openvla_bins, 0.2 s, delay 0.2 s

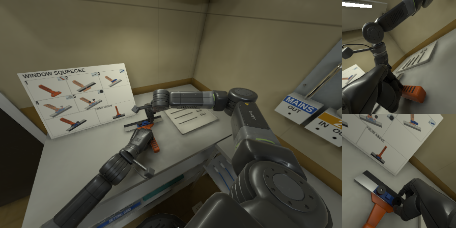R -119 30 646, -8 74 67, -50 -61 62, 9, tips 13 31 124, 16 64 125, 7 45 63, -10 43 56, -22 42 51. L -96 120 559, 15 21 97, -32 93 -16, 0, tips 21 -44 80, 17 -51 125, 6 -44 74, -10 -40 66, -22 -39 60. Base. Head -39 36. Camera 1301, 8 -74 -67

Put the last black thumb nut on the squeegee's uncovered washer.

128 128 128 122 187 182 0 127 125 130 127 132 131 128 128 127 128 128 128 128 128 128 128 128 128 128 128 128 0 128 128 128 128 128 128 128 128 128 128 128 128 128 128 128 128 128 128 128 128
